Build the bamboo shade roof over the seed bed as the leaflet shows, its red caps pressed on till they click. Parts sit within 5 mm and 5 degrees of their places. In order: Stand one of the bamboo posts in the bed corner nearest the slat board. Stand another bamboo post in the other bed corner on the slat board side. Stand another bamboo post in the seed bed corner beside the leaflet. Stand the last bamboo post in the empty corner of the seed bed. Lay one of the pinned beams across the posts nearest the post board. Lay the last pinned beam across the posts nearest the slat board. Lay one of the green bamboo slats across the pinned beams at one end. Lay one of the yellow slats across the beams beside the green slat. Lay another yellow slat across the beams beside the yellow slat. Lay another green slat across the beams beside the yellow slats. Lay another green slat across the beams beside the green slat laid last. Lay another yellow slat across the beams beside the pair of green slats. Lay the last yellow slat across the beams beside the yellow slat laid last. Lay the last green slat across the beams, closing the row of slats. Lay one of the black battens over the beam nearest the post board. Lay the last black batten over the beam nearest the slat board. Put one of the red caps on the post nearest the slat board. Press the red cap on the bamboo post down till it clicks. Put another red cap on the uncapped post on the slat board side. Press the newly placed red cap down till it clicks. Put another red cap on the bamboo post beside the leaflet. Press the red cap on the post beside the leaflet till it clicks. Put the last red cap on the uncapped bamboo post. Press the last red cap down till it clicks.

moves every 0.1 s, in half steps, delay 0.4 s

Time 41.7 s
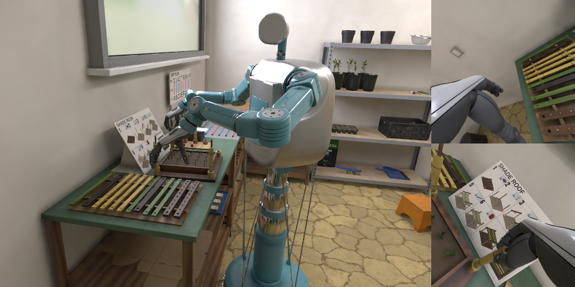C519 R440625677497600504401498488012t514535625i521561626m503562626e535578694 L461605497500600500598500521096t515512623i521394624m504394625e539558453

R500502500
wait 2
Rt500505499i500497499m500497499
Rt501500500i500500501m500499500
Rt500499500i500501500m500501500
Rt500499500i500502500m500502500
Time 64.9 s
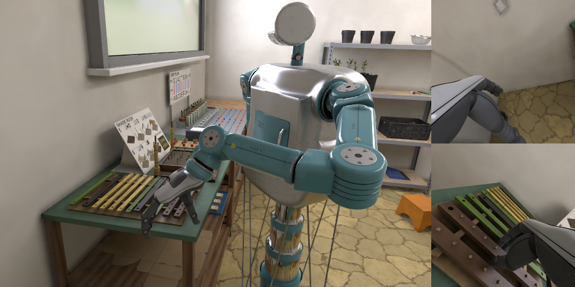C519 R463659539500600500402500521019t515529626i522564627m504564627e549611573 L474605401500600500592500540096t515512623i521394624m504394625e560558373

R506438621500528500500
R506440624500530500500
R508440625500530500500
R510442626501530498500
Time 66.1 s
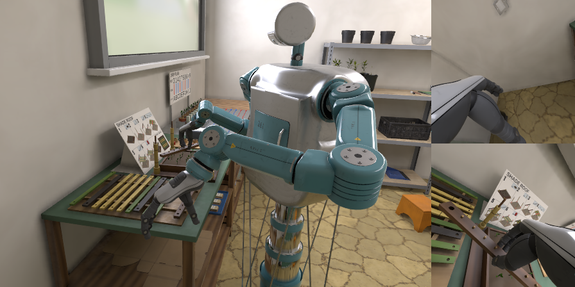C519 R467624597500600499424500565019t515530626i522564627m504564627e553600594 L474605401500600500592500540096t515512623i521394624m504394625e560558373

R521464630503552499500
R507468631501554498500
R498472631501554498500e438460547
R491476627503554499500e433454547
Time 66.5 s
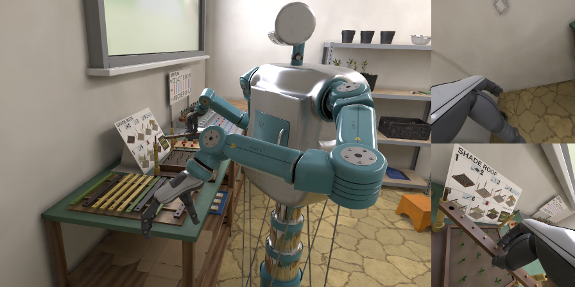C519 R474612626499600499449501586019t515530626i522564627m504564627e552597599 L474605401500600500592500540096t515512623i521394624m504394625e560558373

R487482617503550499500e432452541
R488496588503538499500e445462526
R490508557504524500500e467476513
R496512527504512500500
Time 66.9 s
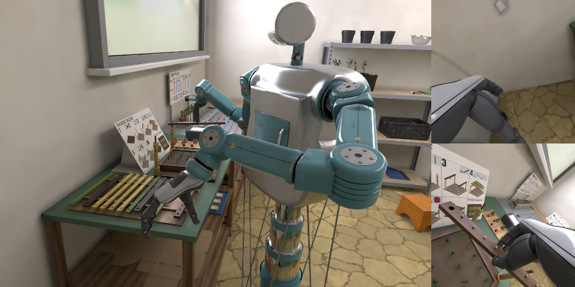C519 R477605653500600498485502599019t515530626i522564627m504564627e541591607 L474605401500600500592500540096t515512623i521394624m504394625e560558373

R498510511
R499506502
R498504499
R498502499
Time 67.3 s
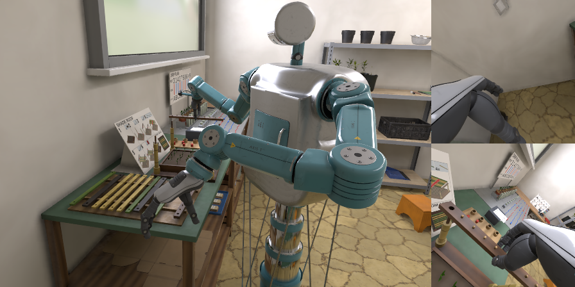C519 R475604671500600498511502599019t515530626i522564627m504564627e530583613 L474605401500600500592500540096t515512623i521394624m504394625e560558373

hold
hold
hold
hold
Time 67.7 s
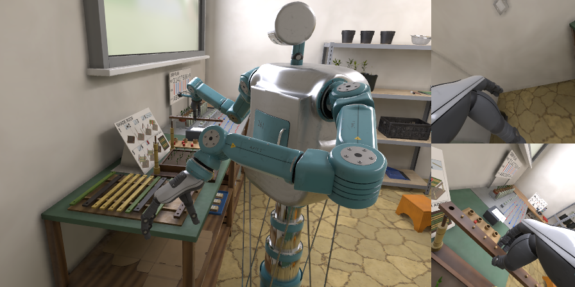C519 R474606673500600500514500599019t515530626i522564627m504564627e530583613 L474605401500600500592500540096t515512623i521394624m504394625e560558373

R498508499503498499500
R496516500504496498500
R496520500
R498518499
R500516500
R500514500
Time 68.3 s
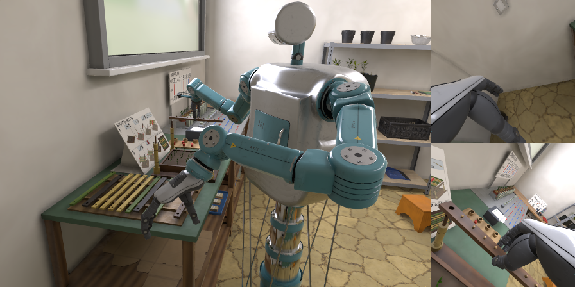C519 R474607673500600501513499599019t515530626i522564627m504564627e530583613 L474605401500600500592500540096t515512623i521394624m504394625e560558373

R500510500
hold
R500502500
hold
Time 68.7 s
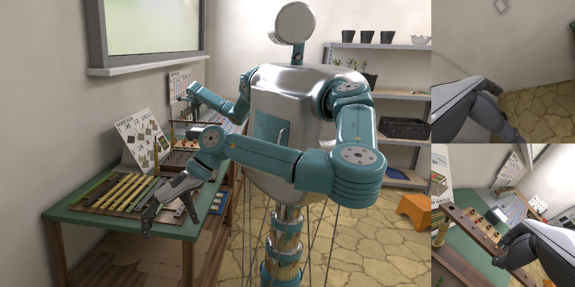C519 R473611673501600502513498599019t515530626i522564627m504564627e530585612 L474605401500600500592500540096t515512623i521394624m504394625e560558373

hold
hold
hold
R500512500
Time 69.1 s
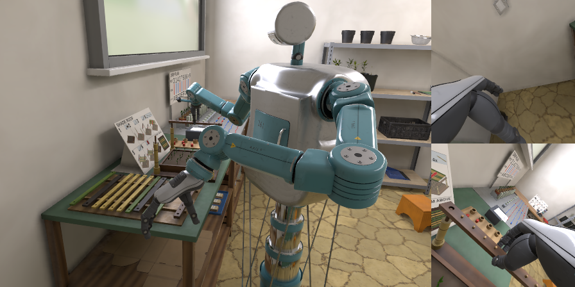C519 R473612673501600502513498599019t515530626i522564627m504564627e530585611 L474605401500600500592500540096t515512623i521394624m504394625e560558373

R500526500
R501534498501500498500
R501532498
R500524500
R500514500
R500506500
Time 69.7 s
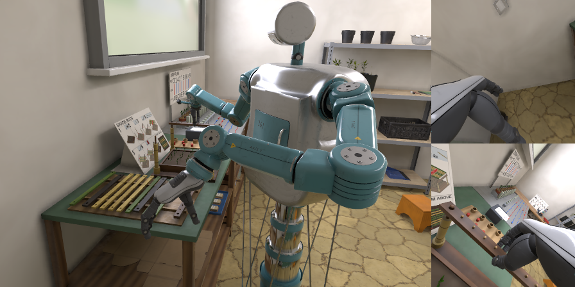C519 R473614673501600502513498599019t515530626i522564627m504564627e530586611 L474605401500600500592500540096t515512623i521394624m504394625e560558373

R500504500
hold
hold
hold
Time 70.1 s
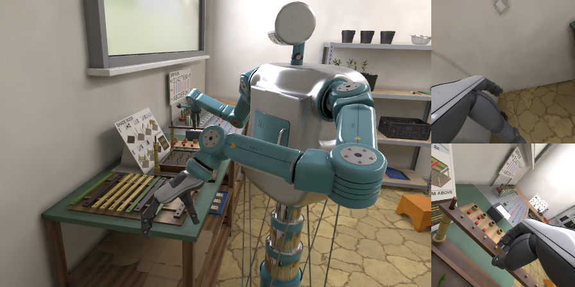C519 R474620673502600502513498599019t515530626i522564627m504564627e531588609 L474605401500600500592500540096t515512623i521394624m504394625e560558373

Rt500507499i500497500m500496499
Rt500501500i500499500m500499500
Rt500499500i500501500m500501500
Rt500499500i500502500m500502500
Rt500498499i500503499m500503499
Rt500497499i500503499m500503499
Rt500495499i499506499m500505499
Rt500497499i499503499m500502499
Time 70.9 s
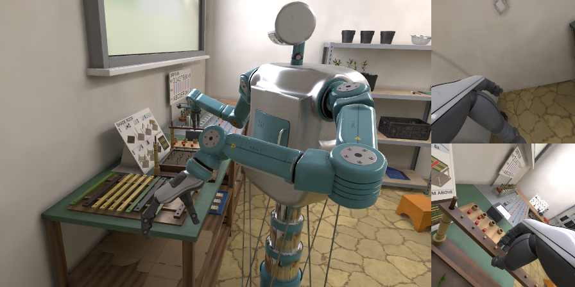C519 R474620673501600502513498599021t515528626i522565628m504564627e531588609 L474605401500600500592500540096t515512623i521394624m504394625e560558373

Rt500500499i499500499
Rm501499499
R500486500
R500460500t500501500i500499500m500499500
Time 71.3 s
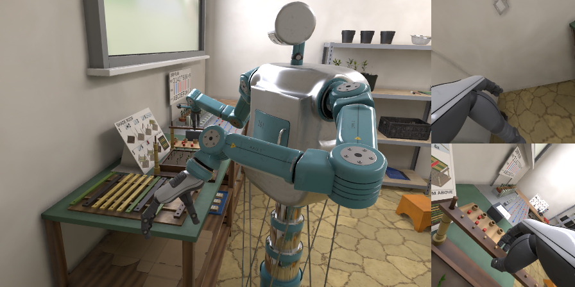C519 R474620673501600502513498599027t515526625i522568627m504568626e531588609 L474605401500600500592500540096t515512623i521394624m504394625e560558373

R494444483502494501500
R487444455500480500500e515496506
R479468421498466499500e526510495
R470500392498456499500e533526480
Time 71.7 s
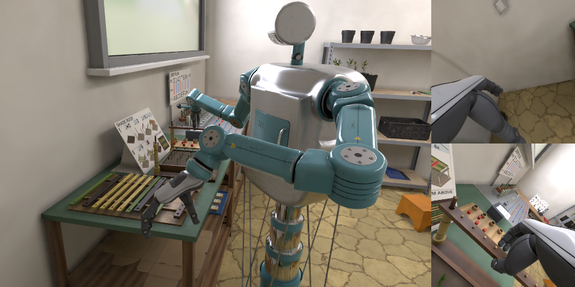C519 R474619673502600502513498599029t515525624i521569626m504569625e531588609 L474605401500600500592500540096t515512623i521394624m504394625e560558373

R467524374498454499500e533534471
R465536369498456499500e529534470
R465540369498462499500e520530470
R467544370497470501500e509528468
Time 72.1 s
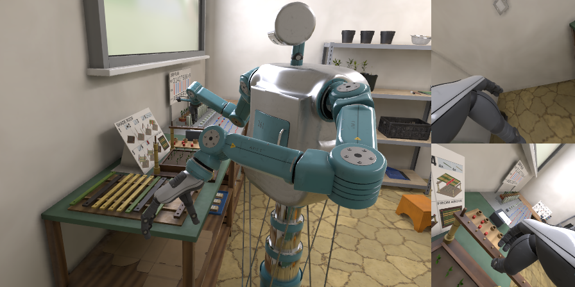C519 R472609667501600503503497600028t515526624i521568626m504568625e533587610 L474605401500600500592500540096t515512623i521394624m504394625e560558373

R472546370497476501500
R478550371498482499500
R488552370498480499500
R499550370497474501500e516522468
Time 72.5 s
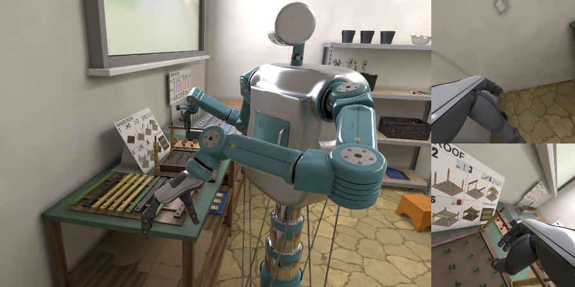C519 R464615638501600503469497595028t515526624i521568626m504568625e539594604 L474605401500600500592500540096t515512623i521394624m504394625e560558373

R508546371497466501500
R515544370498462499500
R518544369497458498500
R523542370497456498500e526506483
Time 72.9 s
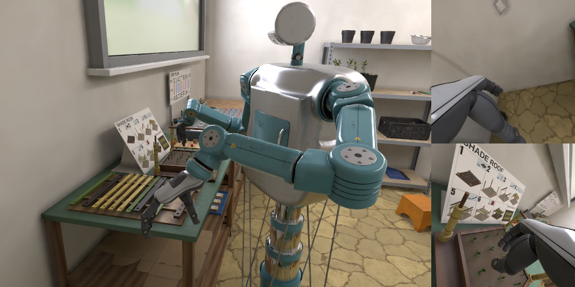C519 R460625611501600503455498589028t515526624i521568626m504568625e540600597 L474605401500600500592500540096t515512623i521394624m504394625e560558373

R526542372498454499500e522504490
R529542371497452501500e517506487
R529540371496450500500e511508485
R530538374497450498500e503508483
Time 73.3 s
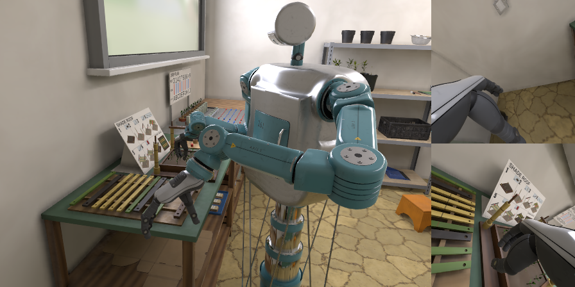C519 R462634584500600502433499574028t515526624i521568626m504568625e545604591 L474605401500600500592500540096t515512623i521394624m504394625e560558373

R526538388498454499500e498508483
R521536413498464499500e497508485
R514528444498478499500e499504490
R506520474498490499500e499502497
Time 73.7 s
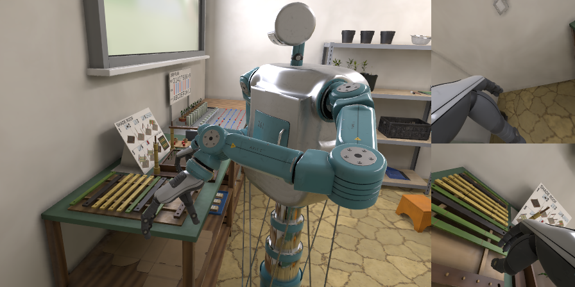C519 R468643556500600501412500547028t515526624i521568626m504568625e549605588 L474605401500600500592500540096t515512623i521394624m504394625e560558373

R502514492
R500508500500498500500
hold
hold
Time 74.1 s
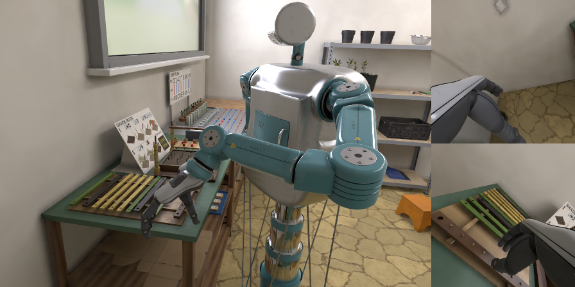C519 R473650538501600501403500523028t515526624i521568626m504568625e548606584 L474605401500600500592500540096t515512623i521394624m504394625e560558373

hold
hold
hold
hold
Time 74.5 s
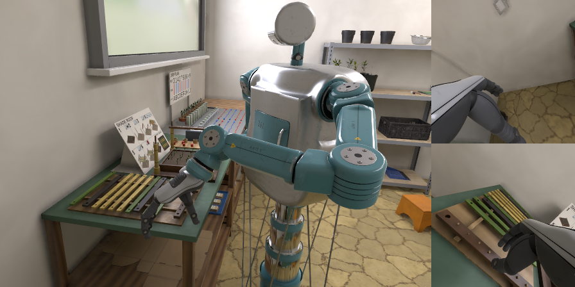C519 R473652536501600501402501521028t515526624i521568626m504568625e548607584 L474605401500600500592500540096t515512623i521394624m504394625e560558373

R502520501t500501500i500499500m500499500
R502538501499500502500
R502538501
R500524500
R500514500
R500506500
hold
